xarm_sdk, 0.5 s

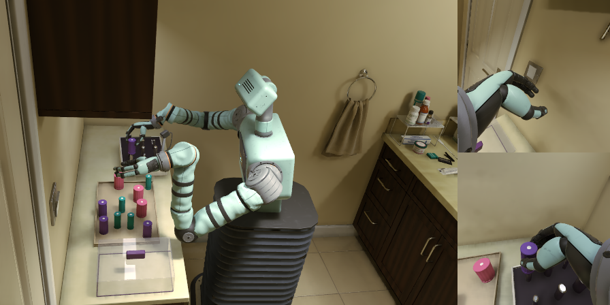R 542 -214 1004, 36 58 -73, 88 -47 5, 26, tips 13 18 104, 18 57 105, 3 56 105. L 541 266 1212, 89 -30 -33, -35 -93 -11, 31, tips 13 -17 104, 18 -61 105, 4 -61 105. Base. Camera 432 1388 2013, -16 -83 -53, -99 10 14
right.set_servo_cartesian([542.3, -214.0, 1003.7, 175.8, -42.7, 64.5])
right.set_gripper_position(273)
right.move_thumb(12.9, 18.5, 104.4)
right.move_index(18.3, 57.5, 104.9)
right.move_middle(3.2, 56.4, 105.3)
left.set_servo_cartesian([541.2, 266.0, 1211.8, -162.4, -69.5, -37.4])
left.set_gripper_position(330)
left.move_thumb(12.8, -17.3, 104.4)
left.move_index(17.8, -61.2, 105.3)
left.move_middle(3.5, -61.2, 105.1)
base.move(0.0, 0.0, 0.0)

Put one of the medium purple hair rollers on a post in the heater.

right.set_servo_cartesian([542.4, -213.3, 969.6, 174.6, -42.1, 65.3])
right.set_gripper_position(115)
right.move_thumb(13.8, 28.6, 102.5)
right.move_index(17.9, 50.9, 103.5)
right.move_middle(3.4, 52.2, 104.0)
left.set_servo_cartesian([541.0, 266.0, 1212.0, -162.5, -69.6, -37.4])
left.set_gripper_position(329)
left.move_thumb(13.0, -17.1, 104.4)
left.move_index(17.7, -61.3, 105.2)
left.move_middle(3.5, -61.4, 105.1)
